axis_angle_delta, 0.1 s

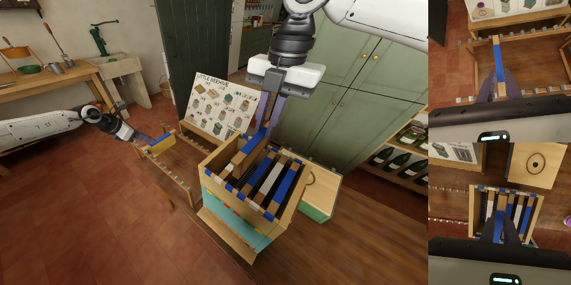R 445 -131 410, 0 0 -100, -64 -77 0, 19. L 645 300 192, 44 -37 -82, -64 -77 0, 25. Base. Camera 152 0 650, 72 0 -69, 0 -100 0

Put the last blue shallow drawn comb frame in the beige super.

right position: 0.0 0.0 -1.8; gripper: 0.0
left position: 0.0 0.0 -1.0
